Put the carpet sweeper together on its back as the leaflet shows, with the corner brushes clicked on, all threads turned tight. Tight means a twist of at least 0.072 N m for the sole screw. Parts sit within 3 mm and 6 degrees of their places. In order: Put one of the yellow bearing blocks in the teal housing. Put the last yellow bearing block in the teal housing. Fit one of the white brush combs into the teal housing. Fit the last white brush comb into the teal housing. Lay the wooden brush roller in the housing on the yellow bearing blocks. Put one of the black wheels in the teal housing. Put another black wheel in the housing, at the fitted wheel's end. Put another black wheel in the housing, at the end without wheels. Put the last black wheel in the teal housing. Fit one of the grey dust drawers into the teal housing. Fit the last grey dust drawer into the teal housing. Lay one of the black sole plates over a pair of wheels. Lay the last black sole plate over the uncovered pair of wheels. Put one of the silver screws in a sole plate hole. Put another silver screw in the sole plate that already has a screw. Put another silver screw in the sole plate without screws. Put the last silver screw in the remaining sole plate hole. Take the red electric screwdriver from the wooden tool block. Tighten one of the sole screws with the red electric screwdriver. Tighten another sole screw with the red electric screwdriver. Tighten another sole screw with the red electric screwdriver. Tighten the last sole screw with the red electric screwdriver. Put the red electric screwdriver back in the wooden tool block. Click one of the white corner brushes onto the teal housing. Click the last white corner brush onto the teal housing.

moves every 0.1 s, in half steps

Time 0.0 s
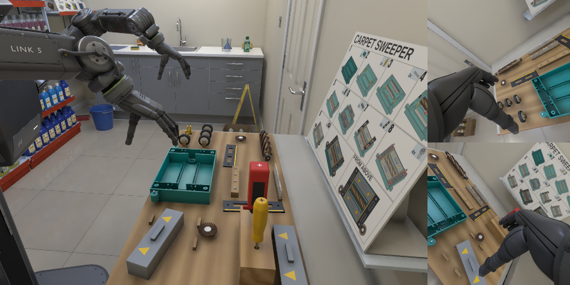C526 R467568389500600500598500518081t513490603i518589604m503590605r489590602l476588586e389516333 L467557496500600500402500482081t513510603i518411604m503410605r489410602l476412586e382519537

R497498500 L497498500
R498494501 L497494500
R498484501e502484503 L497484500e502486499
R498468501e504468502 L498468501e502470499
R496450501e501454502 L497452502e502456499
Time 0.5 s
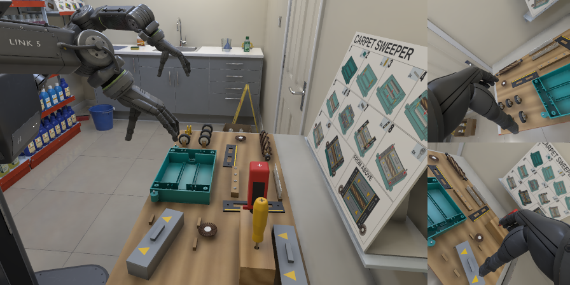C526 R467565389500600500598500518081t513490603i518589604m503590605r489590602l476588586e389513333 L467554495500600500402500483081t513510603i518411604m503410605r489410602l476412586e382516537

R496438501e501448502 L497438502e502450499
R496436501e501446502 L496436501e502448499
R497442500e502446503 L497442500e503448498
R497450500e504448502 L497450500e503450498
R498450501e504448502 L498450501e502450499
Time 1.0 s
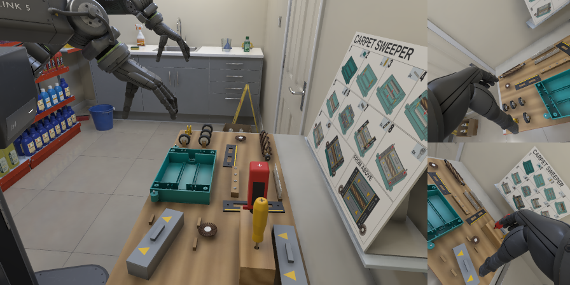C526 R467552389500600500598500518081t513490603i518589604m503590605r489590602l476588586e389502333 L467541495500600500402500483081t513510603i518411604m503410605r489410602l476412586e382505537

R498448501e504448502 L498448501e502450499
R497446500e502448503 L497446502e502450499
R497448500e501450502 L496450501e502452499
R496452501e503452500 L496452501e502452499
R496462501e506454501 L497462500e503454500
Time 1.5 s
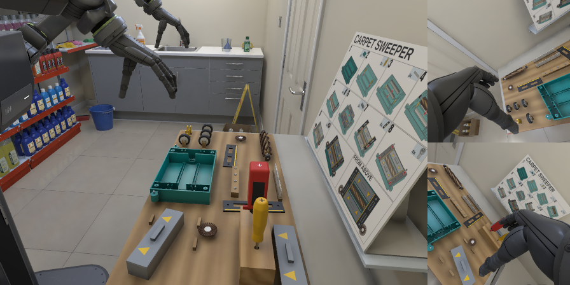C526 R467541389500600500598500518081t513490603i518589604m503590605r489590602l476588586e389491333 L467530496500600500402500483081t513510603i518411604m503410605r489410602l476412586e382493537

R497476500e506466501 L498476501e504468502
hold
R498496501
hold
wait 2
B501501500
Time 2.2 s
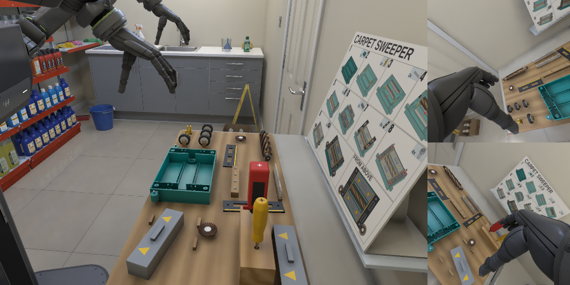C526 R467539389500600500598500518081t513490603i518589604m503590605r489590602l476588586e389486333 L467528496500600500402500483081t513510603i518411604m503410605r489410602l476412586e382489537

B503505498
B507511495
B513519492
B518526490
B522533487
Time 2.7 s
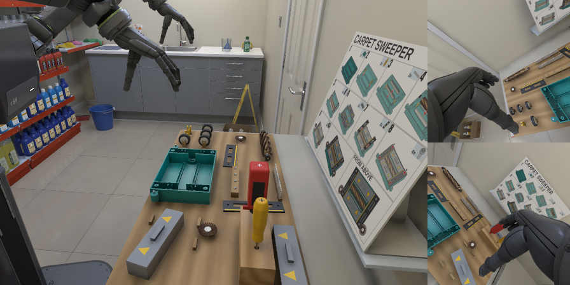C526 R469539394500600500599500515081t513490603i518589604m503590605r489590602l476588586e391486341 L472528500500600500401500485081t513510603i518411604m503410605r489410602l476412586e388490544

B526539484
B531544482
B534548481
B536551479
B538554478
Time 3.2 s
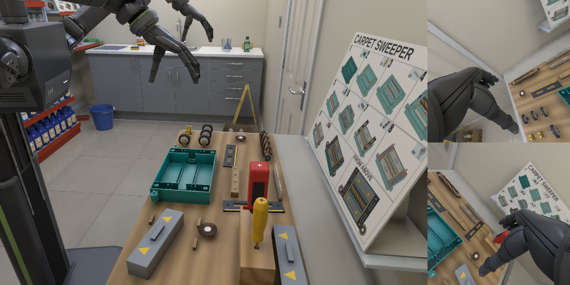C526 R479539412500600500600500509081t513490603i518589604m503590605r489590602l476588586e397486363 L489528518500600500400500491081t513510603i518411604m503410605r489410602l476412586e409489567

B539557477
B540558476
B540558476
B540557477
B538555478
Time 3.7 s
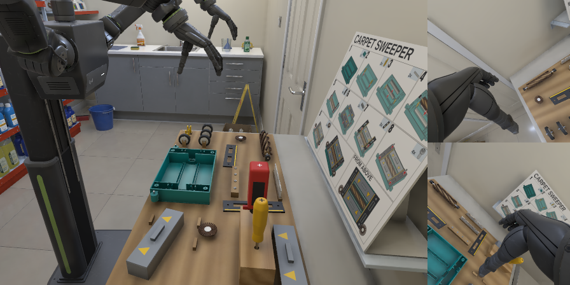C526 R494539433500600500600500500081t513490603i518589604m503590605r489590602l476588586e407486391 L512528538500600500400500500081t513510603i518411604m503410605r489410602l476412586e436489593

B536552479
B534548480
B531544482
B527539484
B523533486
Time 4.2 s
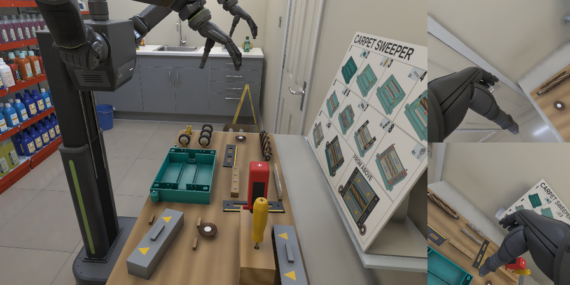C526 R507539450500600500600500493081t513490603i518589604m503590605r489590602l476588586e417486414 L533528553500600500400500507081t513510603i518411604m503410605r489410602l476412586e461489613

B518527489
B513520492
B509513495
hold
hold
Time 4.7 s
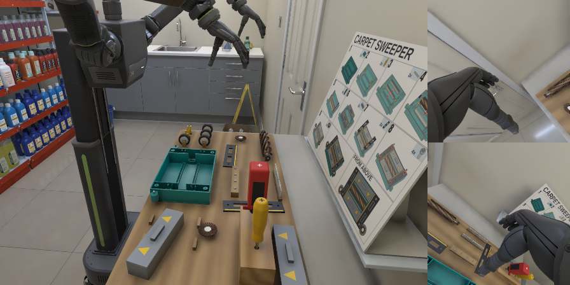C526 R512539456500600500599500490081t513490603i518589604m503590605r489590602l476588586e421486422 L541528558500600500401500510081t513510603i518411604m503410605r489410602l476412586e470489620

hold
hold
hold
hold
hold
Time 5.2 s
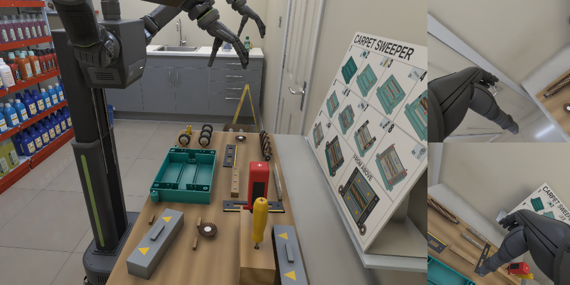C526 R511539455500600500600500490081t513490603i518589604m503590605r489590602l476588586e421486422 L540528557500600500401500510081t513510603i518411604m503410605r489410602l476412586e470489620

hold
hold
hold
R497500495
R495502482500502500500
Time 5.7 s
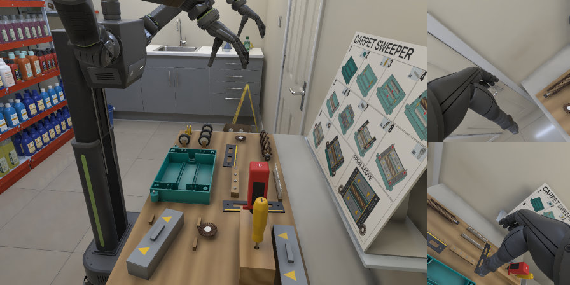C526 R511539455500600500600500490081t513490603i518589604m503590605r489590602l476588586e421487422 L540528557500600500401500510081t513510603i518411604m503410605r489410602l476412586e470489620

R488508462502506499500e481516484
R479518436503508498500e467526474
R470530416506510498500e456540465
R462546405507512500500e447556457
R456568406511510502500e445576453
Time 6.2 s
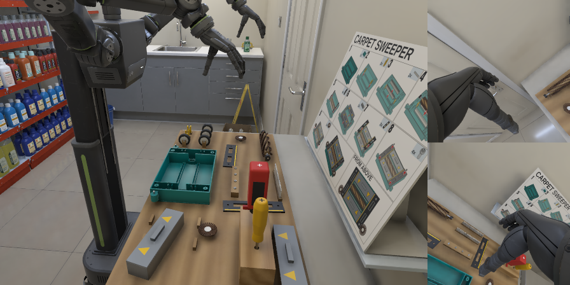C526 R507544440501600504599500484081t513490603i518589604m503590605r489590602l476588586e413494415 L540528557500600500401500510081t513510603i518411604m503410605r489410602l476412586e470489620

R452592419514506502500e447594452
R454614445520500503500
R460634482522492504500e469628460
R471650528523480505500e490642468
R482654579525466504500e517654478
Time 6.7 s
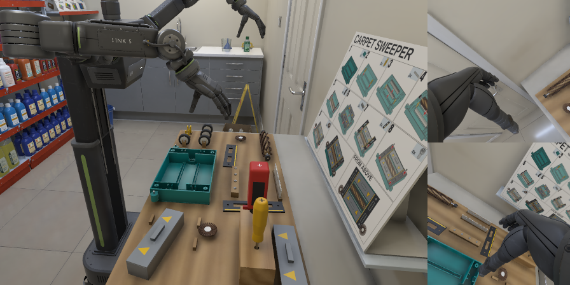C526 R498569431499598519599504486081t513490603i518589604m503590605r489590602l476588586e403519405 L540528557500600500401500510081t513510603i518411604m503410605r489410602l476412586e470489620

R495648631524454503500e543664492
R502632680523442498500e570662509
R506606723517430493500e602642526
R498582746512420489500e622616541
R482556755506414484500e635592556
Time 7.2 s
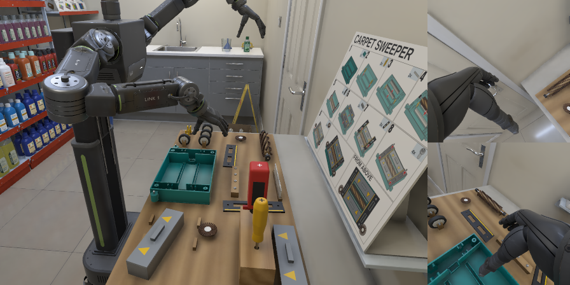C526 R498598470488594531595502532081t513490603i518589604m503590605r489590602l476588586e419552408 L540528557500600500401500510081t513510603i518411604m503410605r489410602l476412586e470489620

R465538748501410480500e642562566
R446526729495410476500e642532573
R430520699492414474500e634510579
R422518663486418473500e621492578
R421518627484426474500e608476576
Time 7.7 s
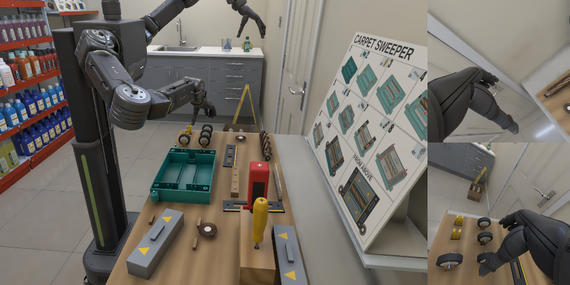C526 R488605518487598517553492584081t513490603i518589604m503590605r489590602l476588586e449560423 L540528557500600500401500510081t513510603i518411604m503410605r489410602l476412586e470489620

R427520594483434476500e590470569
R437520564483444480500e572468560
R451520542486456483500e555470550
R464516525489468488500e538474537
R478510513493480493500
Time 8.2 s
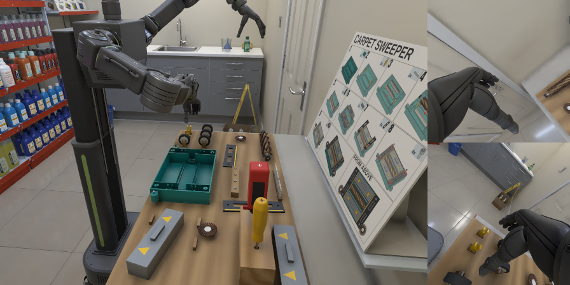C526 R476610533499600502514498599081t513490603i518589604m503590605r489590602l476588586e465554436 L540528557500600500401500510081t513510603i518411604m503410605r489410602l476412586e470489620

R486504505
hold
hold
R497498500
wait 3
R497498500
hold
hold
Rm500499500
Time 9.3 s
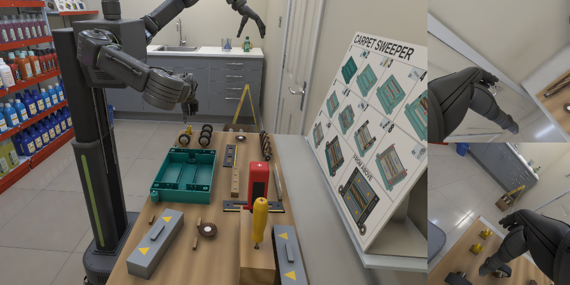C526 R474610533500600500510500600081t513490603i518589604m503590605r489590602l476588586e466553437 L540528557500600500401500510081t513510603i518411604m503410605r489410602l476412586e470489620

Ri498500500m500487500r500493501l500499501
Ri497500500m500460488r500468497l501483506
Ri496500500m501453471r501447476l505456499
Ri497500500m502464460r502454458l506447476
Rm502484469r501476461l504464460
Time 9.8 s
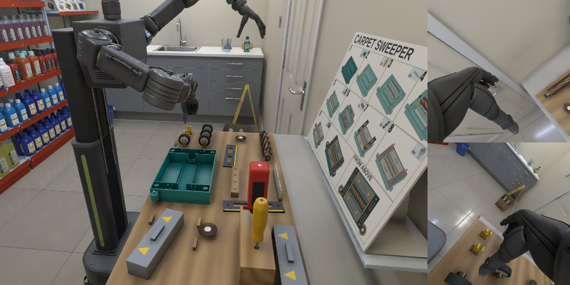C526 R474610533500600500510500600062t513490603i514589604m505539572r491534572l482536576e466553437 L540528557500600500401500510081t513510603i518411604m503410605r489410602l476412586e470489620

Ri499500500r500496478l501488466
Rm500499495r500500494l500501485
Rr501500498l501500497
R496508501t500505501i500495501r501500496l501500498
R496526501500498497500t500511501i500489501
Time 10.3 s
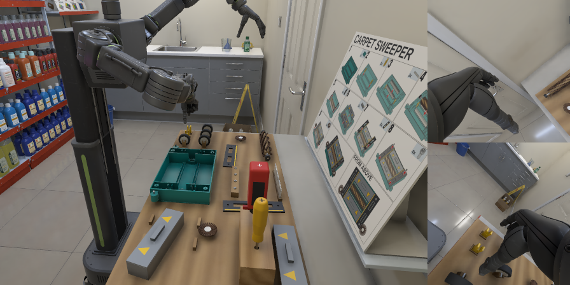C526 R474611533500600500510500600056t513492604i513585605m505537563r492534557l482532551e466553437 L540528557500600500401500510081t513510603i518411604m503410605r489410602l476412586e470489620

R496540501t500512501i500489501
R497546500t500513500i500488500
R497538500t500512500i500487500
R497522500t500512500i500488500
Rt500513500i500488500
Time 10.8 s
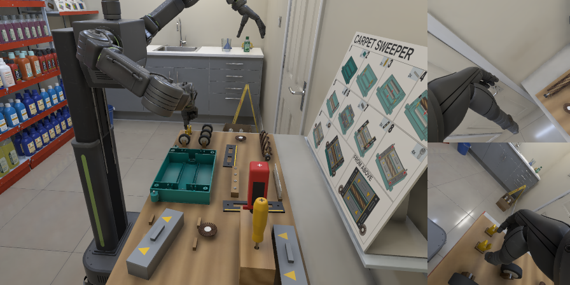C526 R474619533500600500509500600027t513511605i513566605m505537563r492534555l482533550e465558438 L540528557500600500401500510081t513510603i518411604m503410605r489410602l476412586e470489620

Rt500511500i500489500
Rt500508500i500495500
Rt500502500i500496500
Ri499500500
Rt501510497i501488497m500500499r500500499l500500499
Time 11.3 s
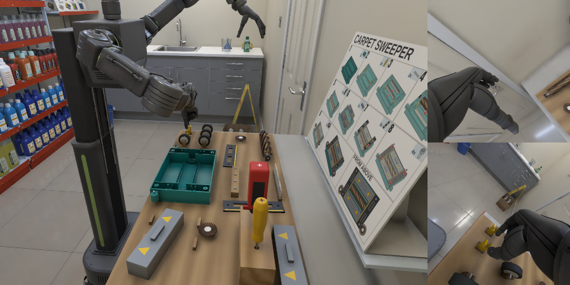C526 R474619533501600500509500600015t513520605i513558605m505536563r492534555l482533550e465558438 L540528557500600500401500510081t513510603i518411604m503410605r489410602l476412586e470489620

R497502500t500504499i500496499r499500500l500501500
R497508500498502501500t501515496i502486496m500500498r500500498l500500499
R497512500t499497501i499505501m500500501r500500501l500500501
R498514501m500500501
R498522501t499492502r500500501
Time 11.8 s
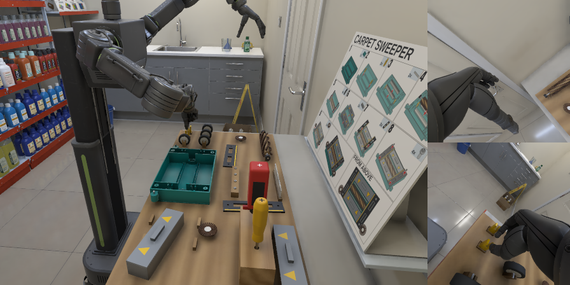C526 R474621533500600499510501600008t513525604i513554605m505536562r492534556l482533550e465559439 L540528557500600500401500510081t513510603i518411604m503410605r489410602l476412586e470489620

R497534500
R497540500
R497536500
R497526500
hold
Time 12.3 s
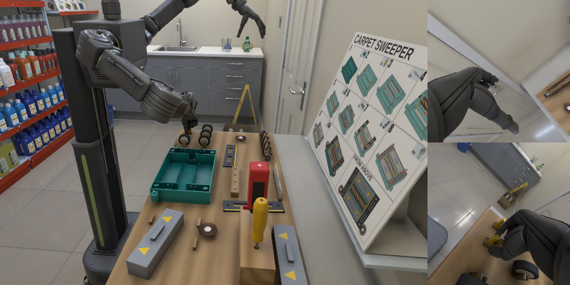C526 R474629533500600499510501600012t512522604i513556605m505536562r492534556l482533550e464563440 L540528557500600500401500510081t513510603i518411604m503410605r489410602l476412586e470489620

hold
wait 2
Rt500505500i500497500
hold
hold
Rt500504500i500497500
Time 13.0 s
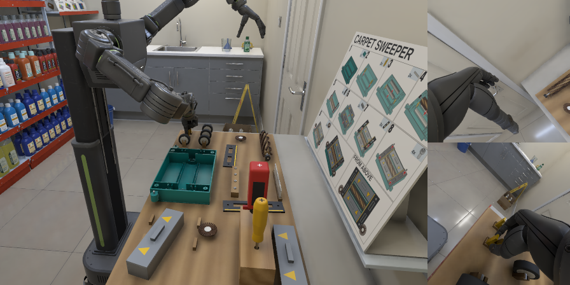C526 R474629533500600499510501600006t512526604i513554605m505536562r492534556l482533550e464564440 L540528557500600500401500510081t513510603i518411604m503410605r489410602l476412586e470489620

Rt500503500i500497500
Rt500504500i500497500
Rt500504500i500496500
Rt500504500
Rt500501500i500499500
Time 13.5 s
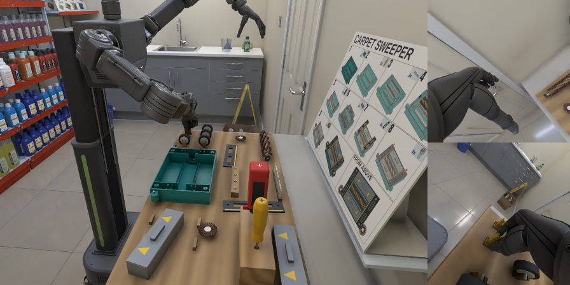C526 R474629533500600499510501600001t513530605i513550605m505536562r492534556l482533550e464564440 L540528557500600500401500510081t513510603i518411604m503410605r489410602l476412586e470489620

Rt501505498i501495498m500500499r500500498l500500499
Rt501507497i501494497m500500497l501500498
Rt501508498i501493498r500500497
R497488500m500500497l501500498
R497468500m500500497r500500498l500500498
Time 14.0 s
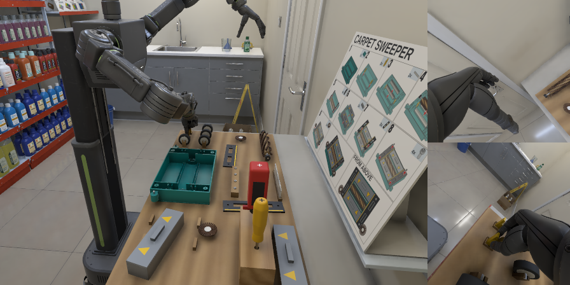C526 R474628533500600499510501600000t513531604i513550605m505537559r492534553l483533548e464563440 L540528557500600500401500510081t513510603i518411604m503410605r489410602l476412586e470489620

R497438500i501493498r500500498l500500498e513464494
R497408500m500500497r500500498l500500498e517446490
R497390490e512432479
R499382471t500507497m500500498r500501498l500501498
R500396444
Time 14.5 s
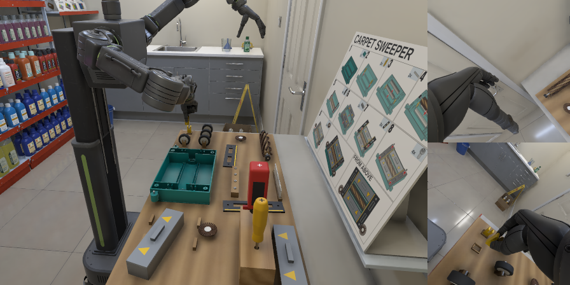C526 R474609531500600500510500600000t513531605i513550605m505537556r492534550l482533545e466552436 L540528557500600500401500510081t513510603i518411604m503410605r489410602l476412586e470489620

R502420413
R503450390
R504474374t501507498m500501499r500501499l500501499
R504490370
R505498369
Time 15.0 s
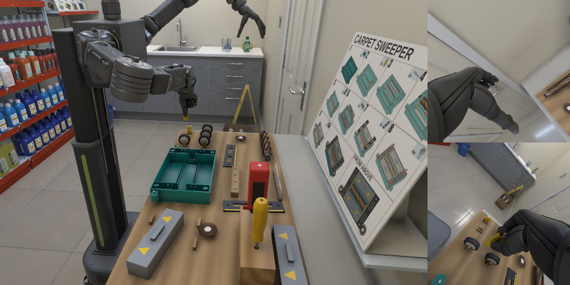C526 R475598508501600500510500600000t512531604i513549605m505538555r492535549l482535544e448541417 L540528557500600500401500510081t513510603i518411604m503410605r489410602l476412586e470489620

R505500369
R505500369
R504500367
R504500367
R504500367
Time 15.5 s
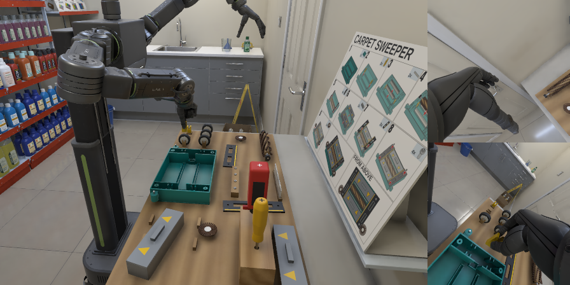C526 R476598479500600500510500600000t512531604i513549605m505538554r492535548l482535544e424538406 L540528557500600500401500510081t513510603i518411604m503410605r489410602l476412586e470489620

R505500369
R505500369
R507500368
R505504369
R504512370
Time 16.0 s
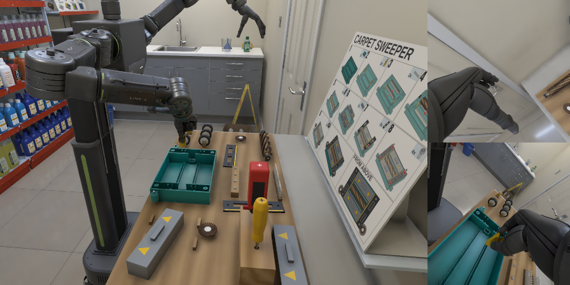C526 R477598450500600500510500600000t512531604i513549605m505538554r492535548l482535544e410536404 L540528557500600500401500510081t513510603i518411604m503410605r489410602l476412586e470489620

R503532380
R504560394
R502586423
R499600454
R498594480
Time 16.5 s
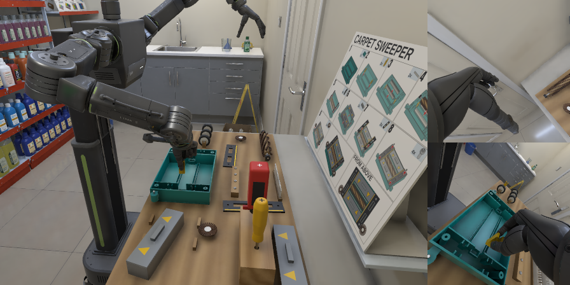C526 R478611429500600501510499600000t512531604i513549605m505538554r492535548l482535544e411538404 L540528557500600500401500510081t513510603i518411604m503410605r489410602l476412586e470489620

R497572492e534516503
R496544498
R498520501499500498500
hold
R498500501
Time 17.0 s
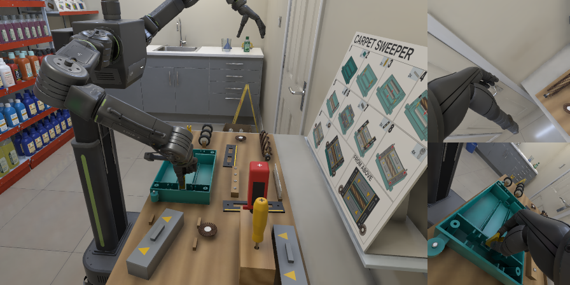C526 R478622428500600500510500600000t512531604i513549605m505538554r492535548l482535544e415540405 L540528557500600500401500510081t513510603i518411604m503410605r489410602l476412586e470489620

hold
hold
R497498500510504500500
R496498498519508499500
R496508498517506500500
R497520500
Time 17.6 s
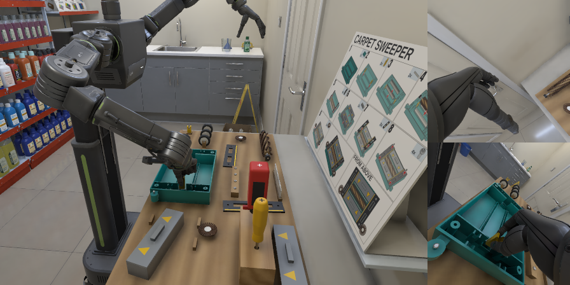C526 R478622428500600508513492599000t512531604i513549605m505538554r492535548l482535544e415541405 L540528557500600500401500510081t513510603i518411604m503410605r489410602l476412586e470489620

R498526501
R500526503t502507498
R500520503
R497514502
R497508502
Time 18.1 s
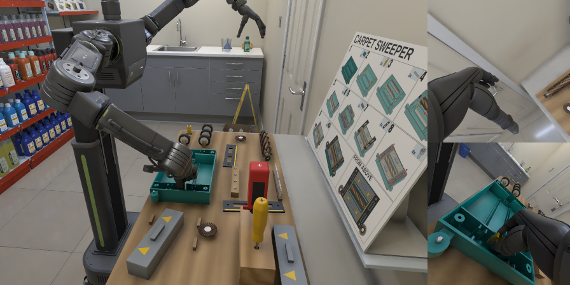C526 R478628428500600509513491599000t513531604i513549605m505538554r492535548l482535544e418543406 L540528557500600500401500510081t513510603i518411604m503410605r489410602l476412586e470489620

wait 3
Rt501504499i501497499
Rt501500500i500499500
Rt500499500i500501500
Rt500498500i499502500
Rt500498500i500502500
hold
Rt500498500i500501500m500500501r500500501l500500501
Rt500498500m500500503l500500502
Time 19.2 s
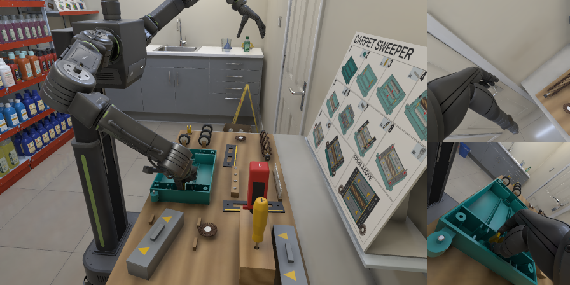C526 R478628428500600509513491599004t513528604i513552605m505538555r492535549l482535544e418543406 L540528557500600500401500510081t513510603i518411604m503410605r489410602l476412586e470489620

Rm500499505r500498503l500498504
R500498503m500500504r500497503l500499503
R500486503m500500502r500498503
R500466503m500500502l500500501
R499436506m500500502r500500502l500500501
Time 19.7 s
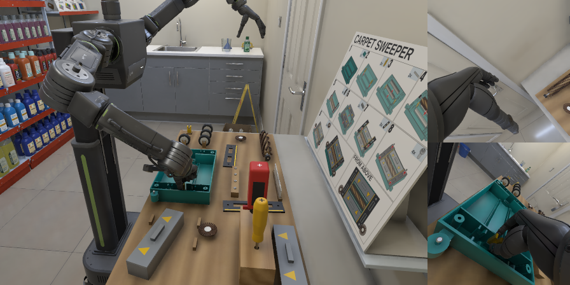C526 R478626428500600509513491599006t513527604i513553605m505537559r492533553l482534548e417542405 L540528557500600500401500510081t513510603i518411604m503410605r489410602l476412586e470489620

R497408510r500501503l501499502
R496396530m500500502
R496400559
R495426589498500501500l500500501
R495458614
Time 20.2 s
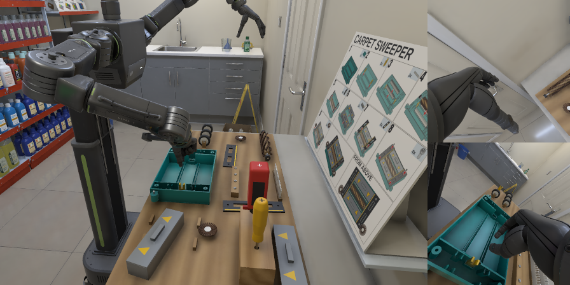C526 R478606437500600508513492599006t513527604i513553605m505537562r492533555l482533550e409537404 L540528557500600500401500510081t513510603i518411604m503410605r489410602l476412586e470489620

R494486627498498501500
R494502634
R493508635499498498500e547508504
R493512635499500498500
R493510635497500500500
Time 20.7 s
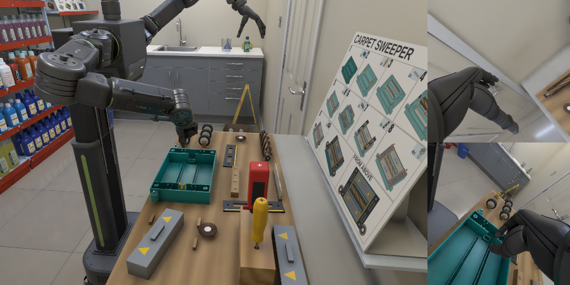C526 R477606465500600506512494599006t513527604i513553605m505537562r492534555l482533550e416538405 L540528557500600500401500510081t513510603i518411604m503410605r489410602l476412586e470489620

R493512635
R493512635499498498500
R493512635499498498500e601520536
R493512635e611520549
R493512635
